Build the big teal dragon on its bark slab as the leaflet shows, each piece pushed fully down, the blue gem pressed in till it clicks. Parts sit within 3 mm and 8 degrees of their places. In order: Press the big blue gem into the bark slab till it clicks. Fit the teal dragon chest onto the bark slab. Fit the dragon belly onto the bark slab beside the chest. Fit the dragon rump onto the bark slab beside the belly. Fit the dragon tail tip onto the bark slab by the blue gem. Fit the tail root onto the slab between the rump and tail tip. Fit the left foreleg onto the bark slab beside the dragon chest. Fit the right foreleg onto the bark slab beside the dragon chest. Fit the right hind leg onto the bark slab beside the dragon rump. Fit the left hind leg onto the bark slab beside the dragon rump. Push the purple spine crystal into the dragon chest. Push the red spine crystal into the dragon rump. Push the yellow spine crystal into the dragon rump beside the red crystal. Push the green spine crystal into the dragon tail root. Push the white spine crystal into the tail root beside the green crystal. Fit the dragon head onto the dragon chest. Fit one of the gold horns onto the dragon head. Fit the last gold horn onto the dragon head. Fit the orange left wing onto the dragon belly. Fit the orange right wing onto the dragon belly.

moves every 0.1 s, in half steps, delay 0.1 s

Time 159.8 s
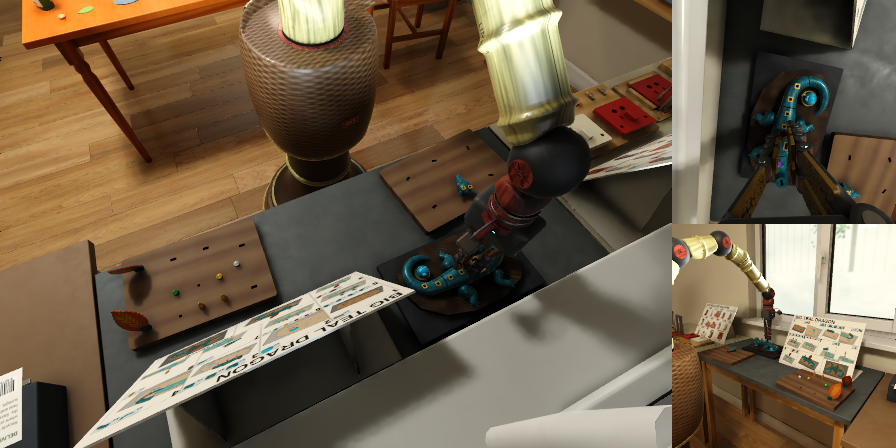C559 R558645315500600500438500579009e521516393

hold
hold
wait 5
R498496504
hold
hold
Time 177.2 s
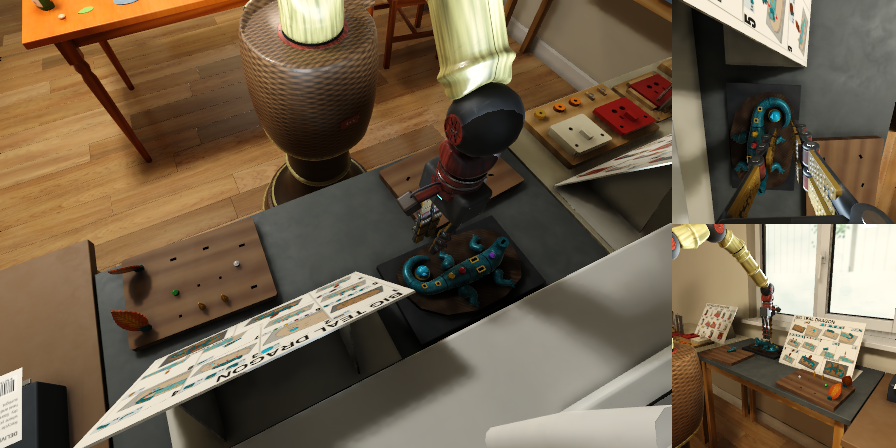C559 R538637326500600499451501587024e510503402

R393502590
R386504580
R375506563
R368506541502498502500
R363506518
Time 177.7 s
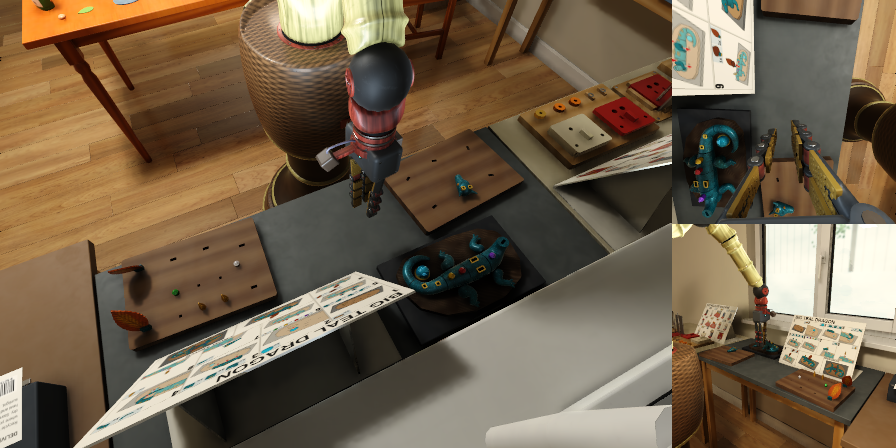C559 R509639345501600499451501587023e496492415

R362506498
R363508480
R366508465
R369508453500498502500
R373508443
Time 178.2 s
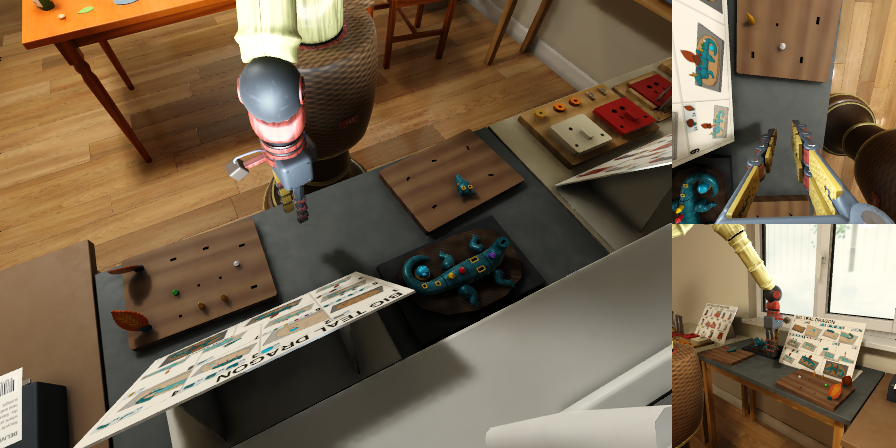C559 R472641340501600500450501587023e477494411

R374508437
R376508433
R378508433
R378508431
R378510433
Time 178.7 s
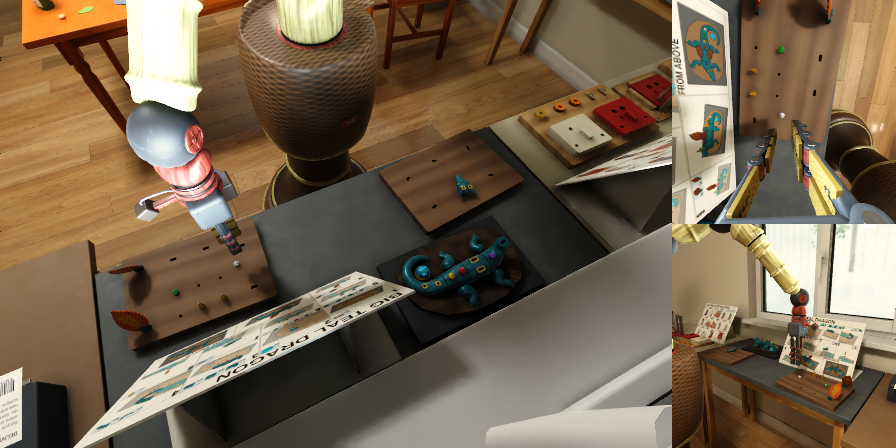C559 R444644326501600500450500587023e465502402

R380518433498498502500
R392530440
R415544453
R444548469
R473540483
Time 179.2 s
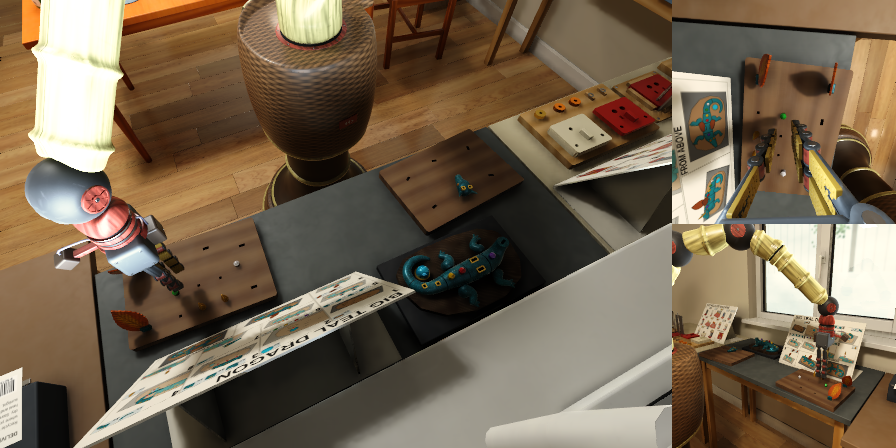C559 R417653310501600501449500586023e448520388

R492526494
hold
hold
hold
hold
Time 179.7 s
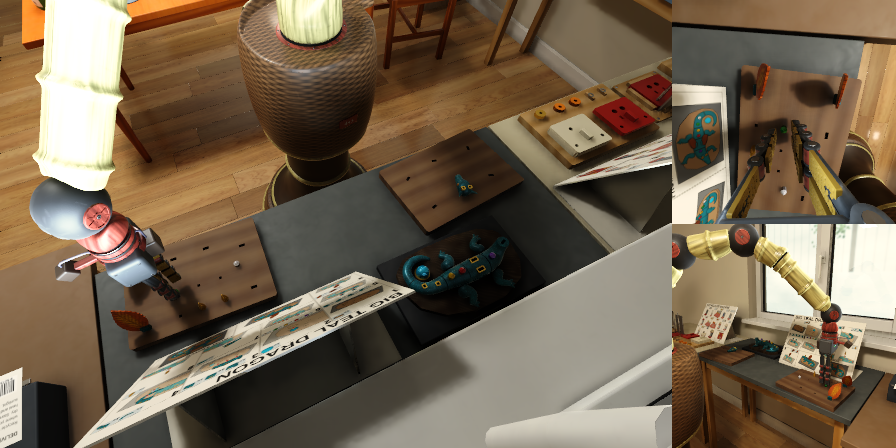C559 R415656310500600500449500586024e447523387

hold
hold
R502496502
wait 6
R500506502
R500516502
R500520502
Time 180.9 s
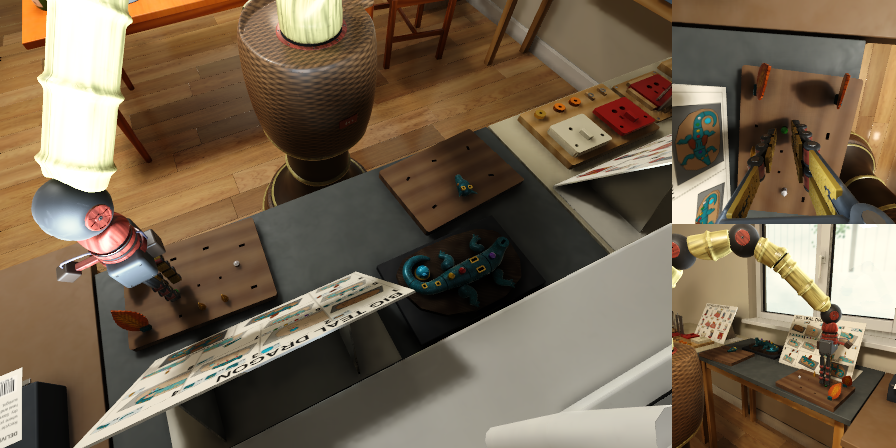C559 R416658309500600500449500586024e448523387

R500514502
R500506502
hold
hold
R500496502500500500476
hold
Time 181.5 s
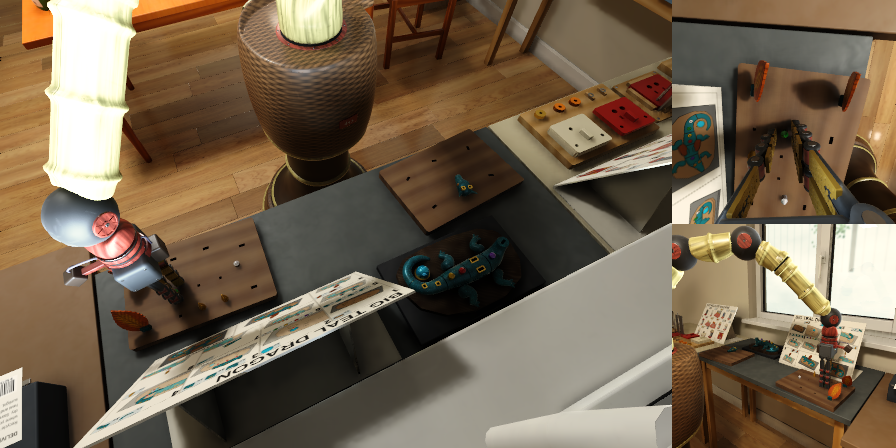C559 R416661309500600500449500586023e447526386

hold
hold
hold
hold
hold
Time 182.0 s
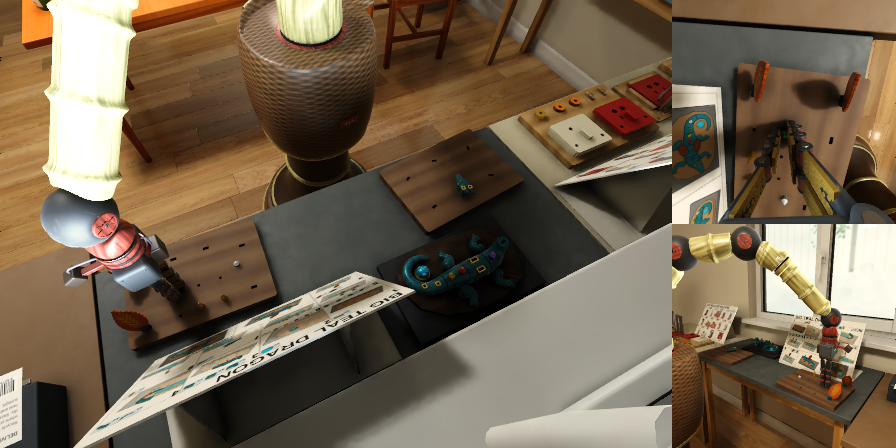C559 R415661309500600500449500586010e447526386

hold
hold
hold
hold
R500490502
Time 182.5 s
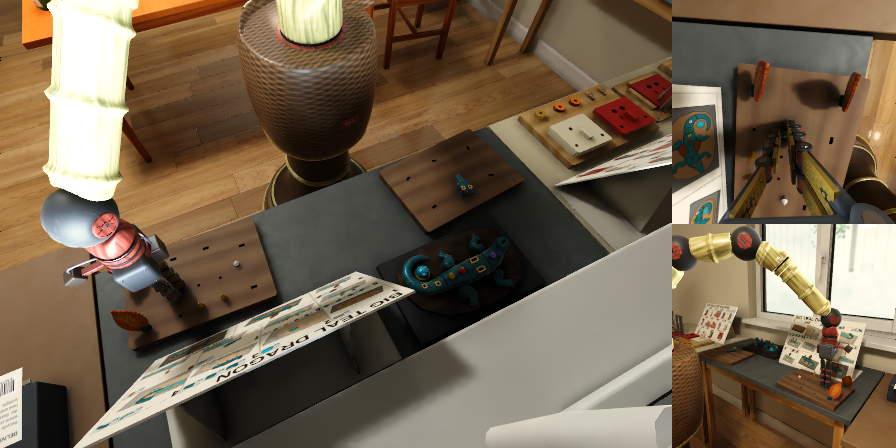C559 R415661309500600500449500586009e447526386

R500484502
R500478502
R500476504
hold
hold
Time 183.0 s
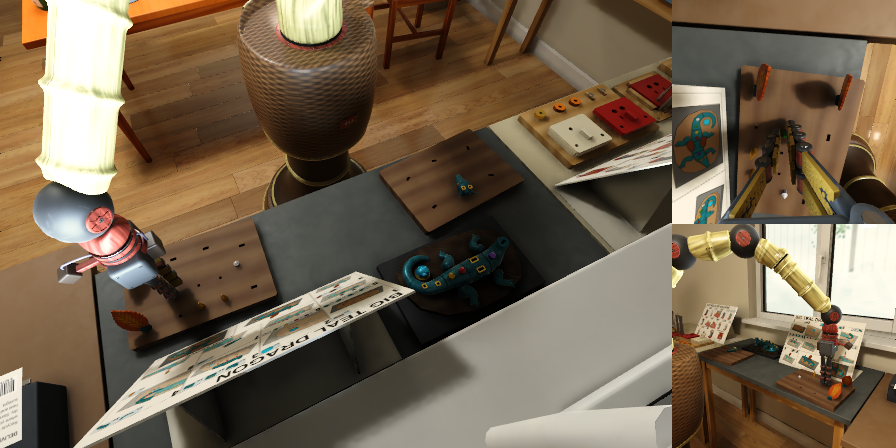C559 R415657309500600500449500586009e447524386

hold
R502496502
hold
hold
hold
R500494504
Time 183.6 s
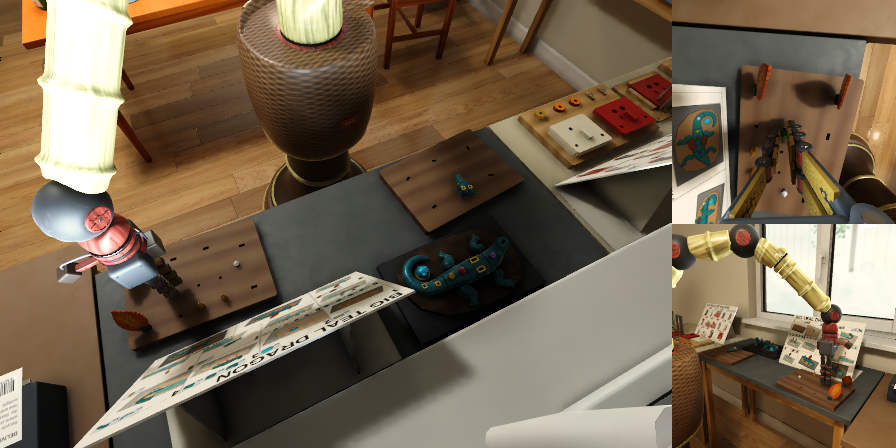C559 R416657309500600500449500586009e447524387

hold
hold
hold
R511486509
R525474519
R556464539
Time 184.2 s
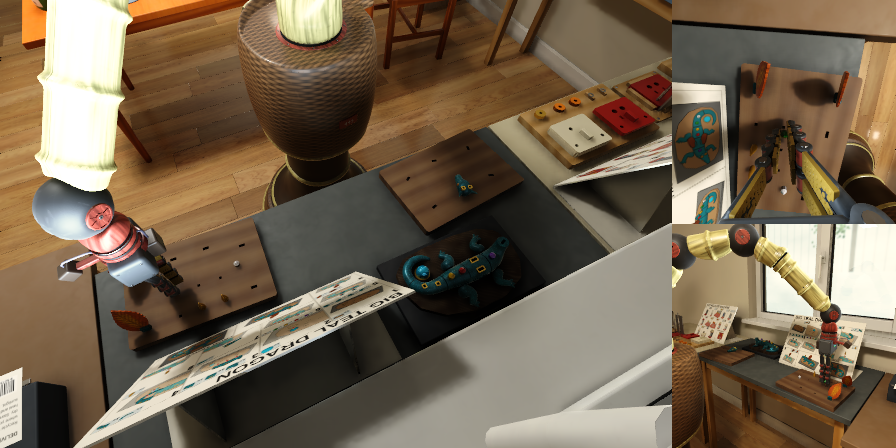C559 R417656310500600500449500586009e448523387

R585466557
R606474570
R610480572502500500500
R610484574
R610484574
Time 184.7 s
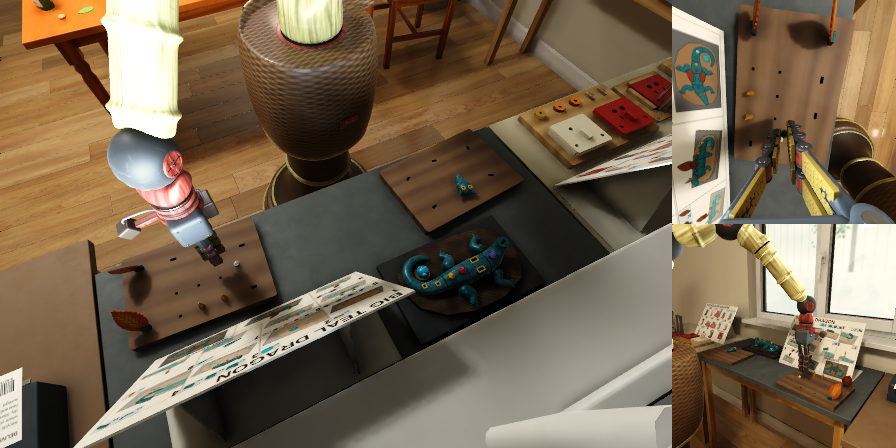C559 R440650325499600499449500586009e460508397

R612484574
R612484572
R616486570
R618484564
R621484555
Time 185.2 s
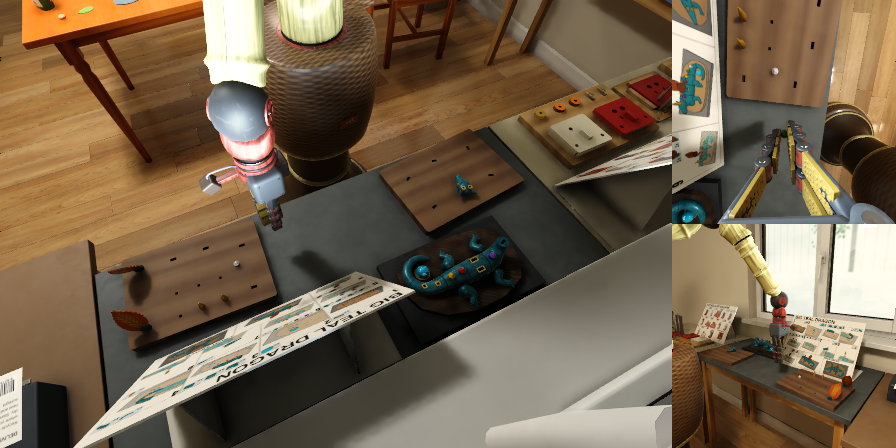C559 R472647344499600500449500586009e478496410

R625484543502502498500
R630486529
R631486511
R629486487
R626488465
